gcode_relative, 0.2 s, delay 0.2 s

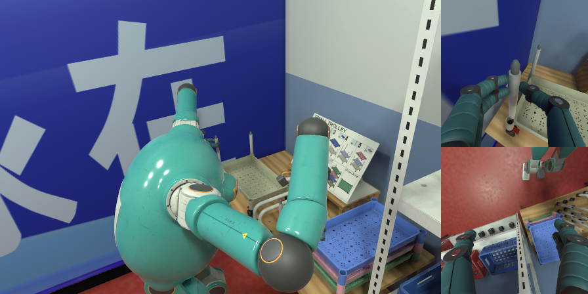R 342 -277 1100, 0 0 -100, 0 100 0, 126, tips 0 -75 146, 12 74 147, -12 74 147. L 184 729 817, 70 62 -35, 67 -74 2, 13, tips 0 15 144, 12 -15 146, -12 -15 146. Base. Camera 87 -877 1660, 7 88 -48, 99 -13 -10

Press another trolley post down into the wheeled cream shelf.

T2 G91 G1 X-1.3 Y-0.2 Z-8.8 A-0.1 B0.3 C0.0 S0.0
